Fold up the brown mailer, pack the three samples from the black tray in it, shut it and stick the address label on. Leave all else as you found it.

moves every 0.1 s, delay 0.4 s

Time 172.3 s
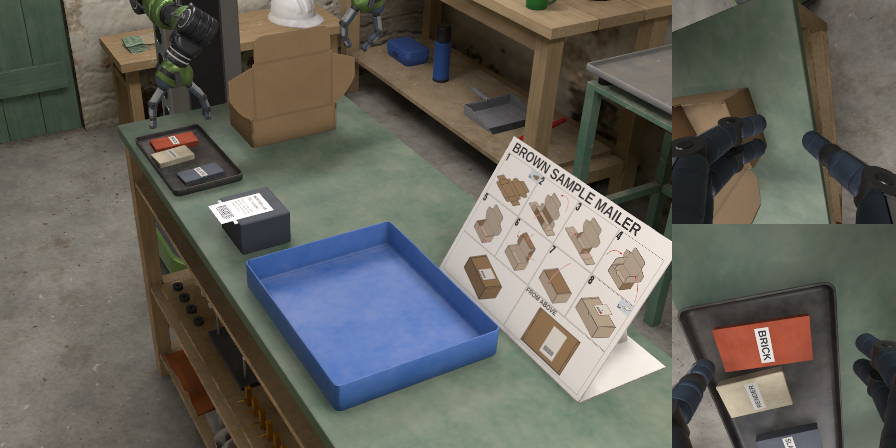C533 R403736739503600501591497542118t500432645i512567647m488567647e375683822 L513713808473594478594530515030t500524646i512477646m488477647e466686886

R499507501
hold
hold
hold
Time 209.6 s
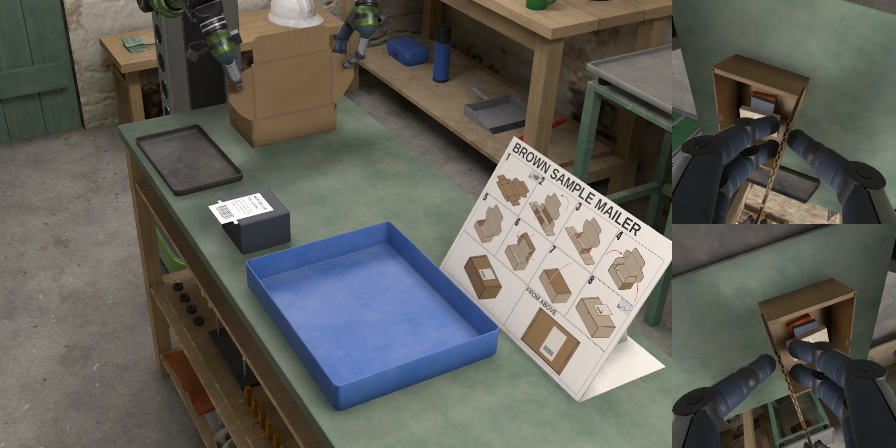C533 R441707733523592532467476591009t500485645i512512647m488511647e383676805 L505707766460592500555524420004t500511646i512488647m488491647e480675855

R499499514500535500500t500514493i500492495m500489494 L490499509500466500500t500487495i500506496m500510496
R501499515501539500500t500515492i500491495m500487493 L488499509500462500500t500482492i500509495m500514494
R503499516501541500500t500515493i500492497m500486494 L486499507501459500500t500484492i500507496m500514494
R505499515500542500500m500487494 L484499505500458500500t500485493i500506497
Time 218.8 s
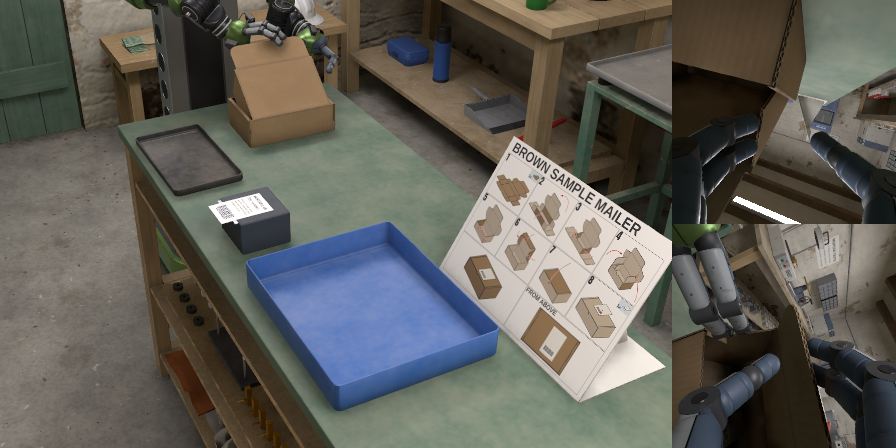C533 R462708790594513468503405470019t500488645i512527647m488523647e345683858 L489725796516528406596517522043t500531645i512471646m488470647e458681927

R497512507494499500500t500508495i500490497m500491497 L525500477514511510500
R496516509493499500500t500514491i500484495m500485495 L523501473515511512500
R495521510490499500500t500515491i500484495m500485495 L524502466519513515500
R494529512487499500500i500487496m500488496 L526504456523516518500
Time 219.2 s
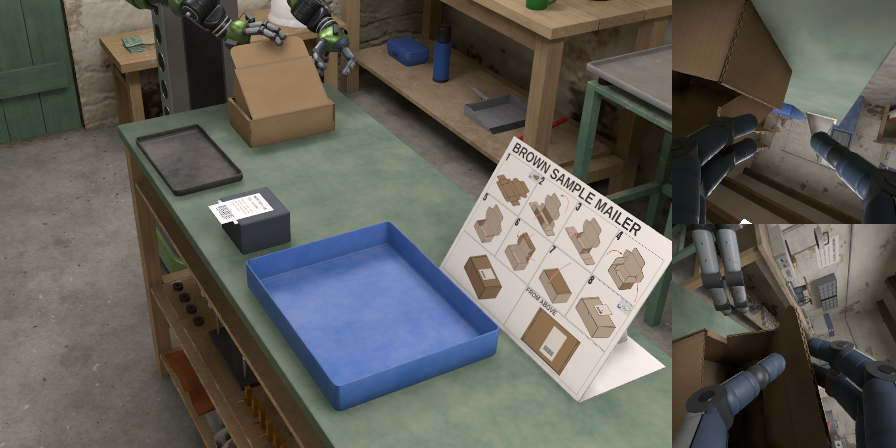C533 R462708790594513468503404471015t500493645i512527647m488523647e345683858 L499727796501538408597521510044t500531645i512470646m488470647e448682923

R493534512484499500500t500509495i500489497m500489497 L522507446523517519500
R494537511484499501500 L514510438521517518500
R495536509484499501500 L505514435518515517500
R496534507486500502500t500510495 L499515434516514515500
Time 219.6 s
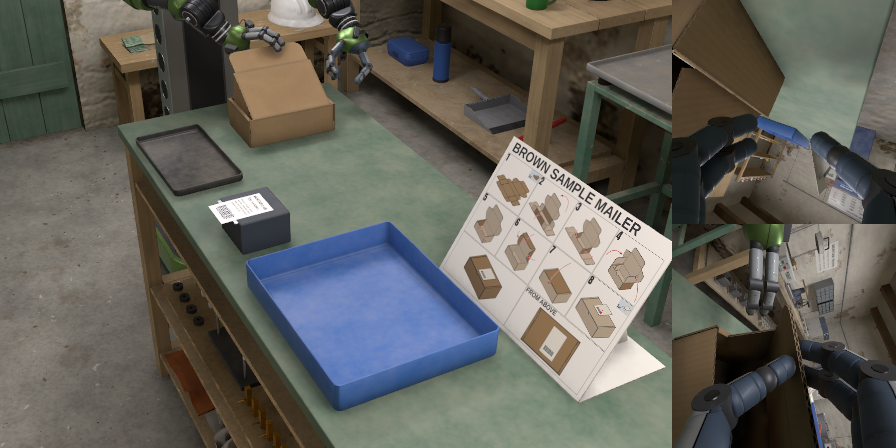C533 R461713792594511468504402478000t500502640i512518644m488515644e342683860 L507728788485552416594533503044t500531645i512470646m488470647e453686906

R497527504488500502500m500489496 L487517438512511512500
R499521503491500501500 L476519445509507508500
R499512502 L469519459505504504500
L469516472
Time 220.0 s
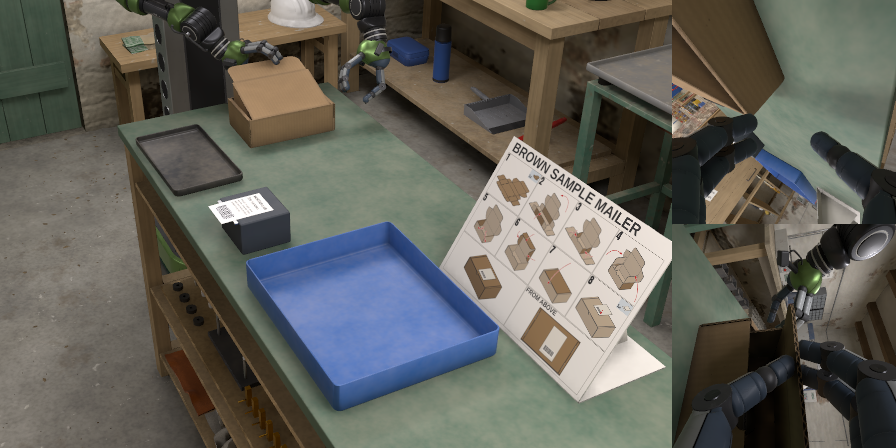C533 R459724796594505468504400496000t500501640i512517644m488515645e338682860 L513732769458564436585553496044t500531645i512470646m488470647e473684876

L478510485
Rt500512494i500489497
hold
hold
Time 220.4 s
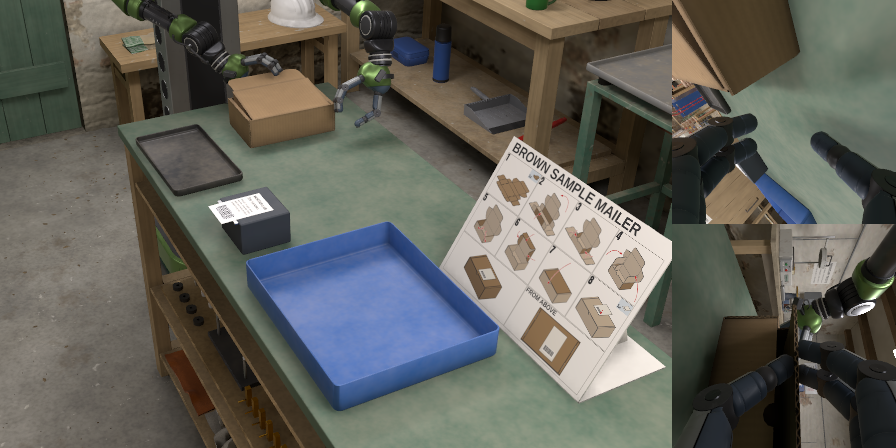C533 R459732797594502467505400508000t500501641i512518645m488515645e338682858 L507738749444565449577563494044t500531645i512470646m488470647e483673853

R500500501t500512493i500488496m500487496
hold
hold
hold
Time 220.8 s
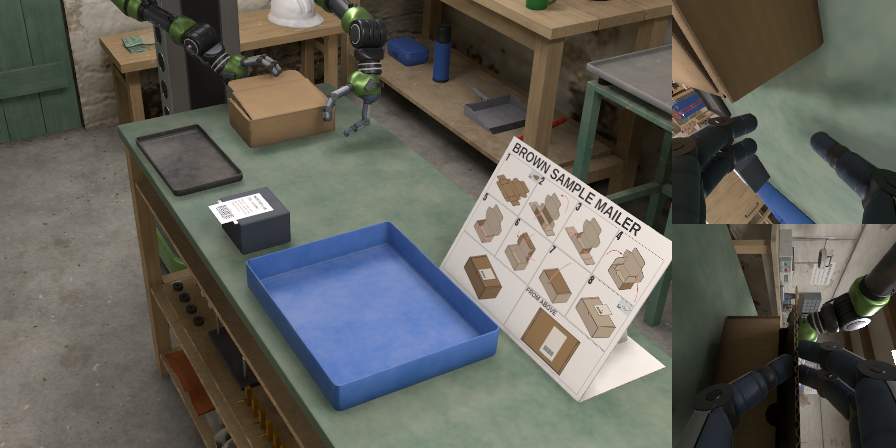C533 R459733797594502467505400508000t500501641i512518645m488515645e338682858 L501741745443565449577563494044t500531645i512470646m488470647e482672850

L501499501
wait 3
R500500500499500499500 L495500503
R499500499497499498500t500515491i500485495m500485494 L490501505
R499500497492500497500t500516490m500484494 L485502507500499500500
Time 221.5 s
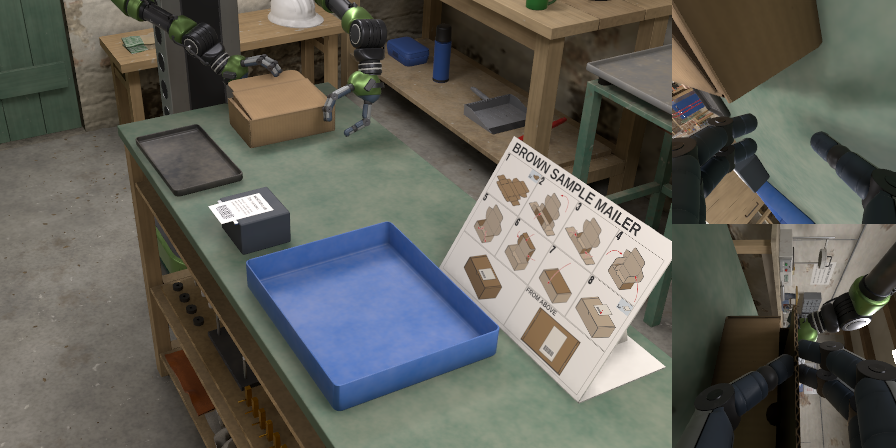C533 R458733797594502467505400508000t500501642i512518645m488515645e338682858 L502741745444565449578563494044t500531645i512470646m488470647e482672850

R500498496486500496500m500484493 L485502507
R501495495482501497500i500484494 L488502506
R503490494482502497500
R504482492486502499500
R506476489491502500500
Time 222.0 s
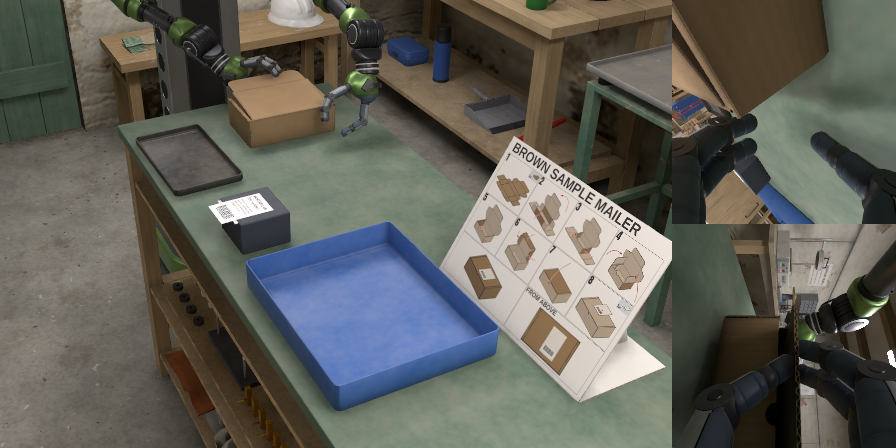C533 R458733796595499468503401511000t500502642i512518645m488514645e338682858 L499741746444565449578563495044t500531645i512470646m488470647e481673852

R507473486495502502500t500516490i500480493m500487495
R508474483497503504500
R509476481496503505500
R511480478495504505500i500477492 Li500496501
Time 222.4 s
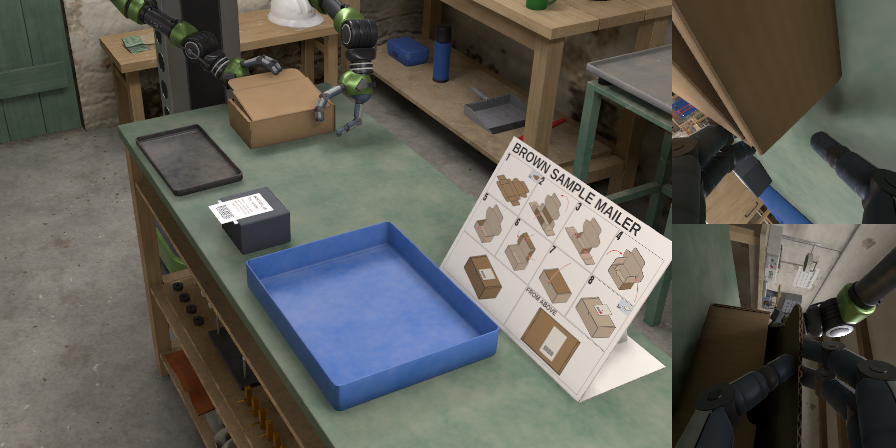C533 R459730794594490467500405530000t500502641i512520646m488513645e339682857 L497742747444565448578563495044t500531645i512470646m488470647e479674854

R512486475492506505500 Li500494501
R513492474489507504500t500513492m500485494 Li500492501
R513497475485509504500 Li500491501
R512500477482510502500t500515490i500480493m500483493 Li500491501
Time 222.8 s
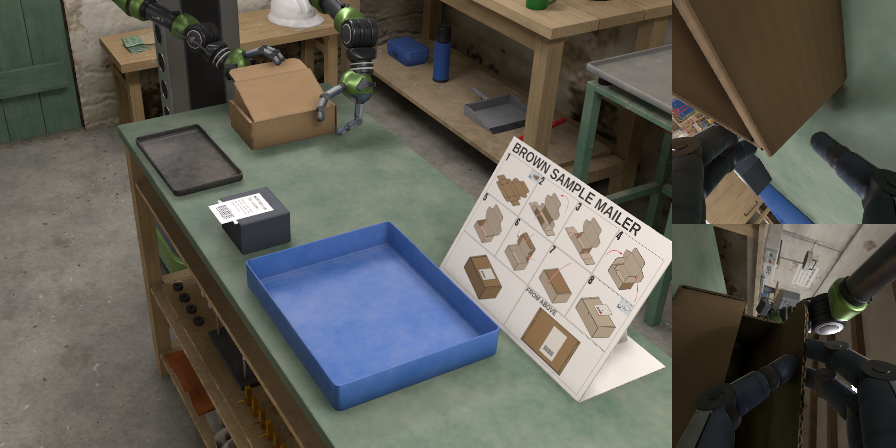C533 R461722790594491466503406534000t500503641i512522646m488513645e339682857 L497741747444565448577563496042t500531645i512474646m488470647e479674853

R510503480480510501500t500517489i500483494 Li500491500
R509504484480510499500
R507505487482510499500 Li500491500
R506505490485509498500
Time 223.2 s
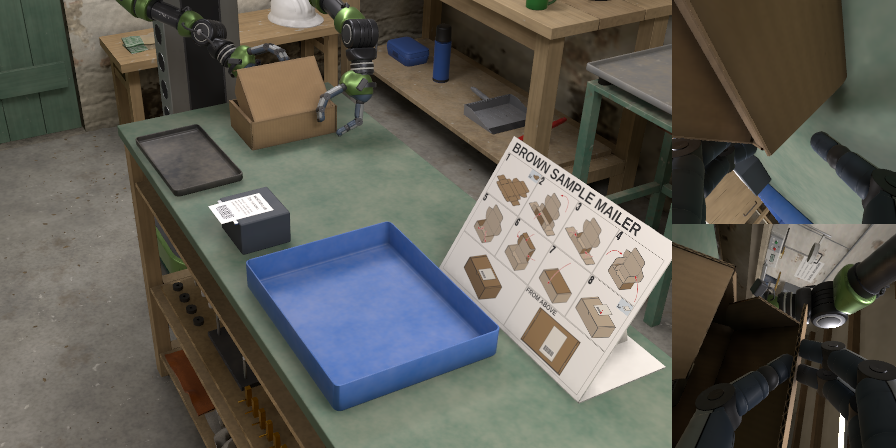C533 R464718783592490461509411545000t500501642i512518645m488515645e344684854 L497741747444565448577563496043t500531645i512473647m488470647e479674853

R504503494490507499500t500520486i500485494
R502502497496504500500
R498501503505499502500
R494499508513496503500 L498500503
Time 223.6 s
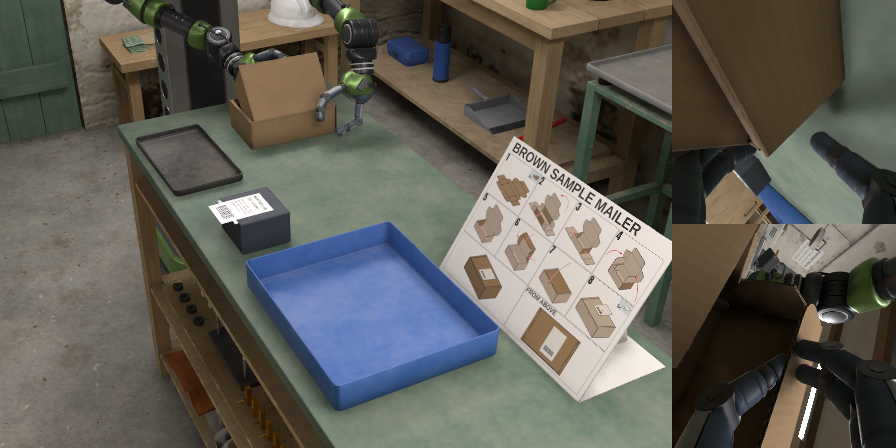C533 R467719777587480455514423562001t500499644i512518645m488516645e350685850 L497741747444565448577563496043t500531645i512471646m488470647e479674853

R491498512518493504500
R490497514520492503500
R490496515522491502500
R490495516523491501500
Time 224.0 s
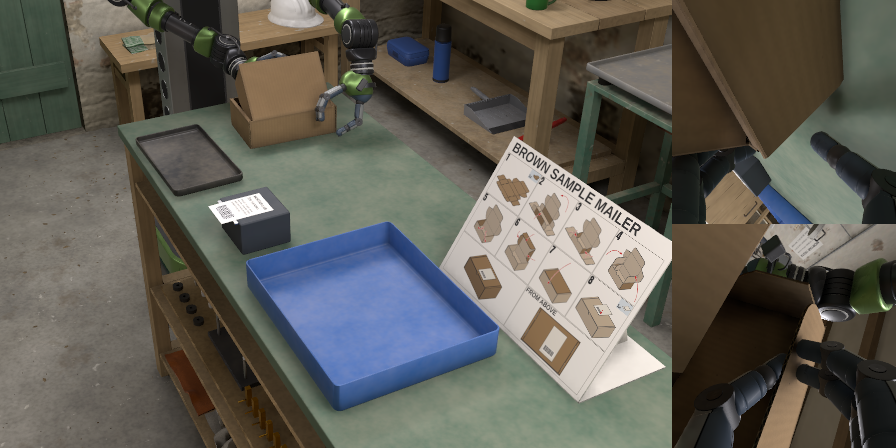C533 R468719776585475454515427567001t500499644i512518645m488517645e352686848 L497742747444565448577563496045t500531645i512469647m488470647e479674853

R491493516525491500500 Li500498501
R491491517528492499500
R493490516526492499500 Li500501500
R495492513519494499500 Li500502500
